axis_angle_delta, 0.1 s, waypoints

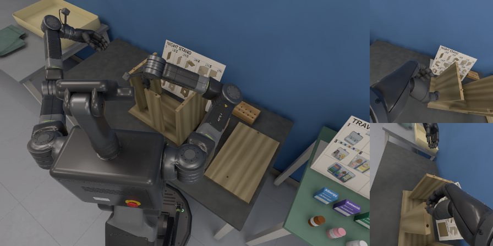R 421 6 355, 2 4 -100, 86 50 4, 0, tips 16 41 124, 23 55 125, 6 55 124, -10 42 57, -22 41 52. L 619 269 396, -29 -76 -58, -95 17 25, 44, tips 15 -17 124, 21 -77 126, 4 -76 125, -13 -77 122, -28 -79 109. Base. Camera -237 -235 1050, 56 6 -83, 11 -99 0

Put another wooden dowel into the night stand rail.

right position: 0.0 0.0 -0.5; rotation: -0.86 0.50 -0.12 0.5; thumb: 0.0 0.3 -0.2; index: 0.0 -0.2 -0.1; middle: 0.0 -0.2 -0.1; ring: 0.0 -0.1 0.1; little: 0.1 -0.1 0.1
left position: 0.0 0.0 0.0; rotation: 0.72 0.28 -0.63 0.6; thumb: 0.0 0.0 0.0; index: 0.0 0.0 -0.1; middle: 0.0 0.0 0.0; ring: 0.0 -0.2 0.0; little: 0.0 0.0 0.0
base: 0.0 0.0 0.0
